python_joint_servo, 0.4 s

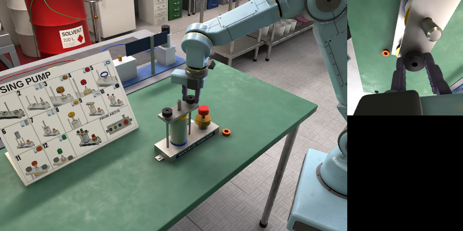R joints 15 28 37 96 -39 74 -91, 552 96 182, 0 0 -100, 99 14 0, 29. Torso joints 515. Base. Camera 241 816 693, 38 -71 -59, -88 -48 0
arm.servo_j([0.261, 0.489, 0.649, 1.669, -0.685, 1.287, -1.586])
arm.gripper.move(0.029)
torso.move(0.515)
base.move(0.000, 0.000, 0.000)

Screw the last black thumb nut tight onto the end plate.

arm.servo_j([0.115, 0.470, 0.469, 1.645, -0.590, 1.275, -0.814])
arm.gripper.move(0.019)
